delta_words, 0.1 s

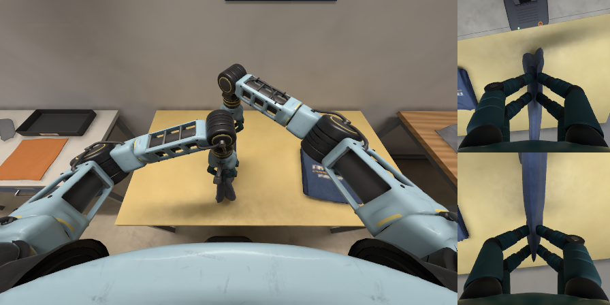R 10 484 425, 0 100 1, -99 0 14, 4, tips 18 -11 128, 19 9 128, -19 9 129, -19 -9 128. L -17 486 231, 0 100 0, -99 0 16, 1, tips 18 11 128, 19 -7 127, -19 -9 128, -19 10 128. Base. Head 0 57. Camera 831, 0 84 54, 100 0 0

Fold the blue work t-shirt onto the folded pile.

R right 8 up 20 near 2 tipnear 1 cw 5 close 4t500524486i500466475m500465474r500534474 L left 8 up 20 away 1 cw 5 close 1t500476486i500533475m500535474r500465474 B500500500 E499500
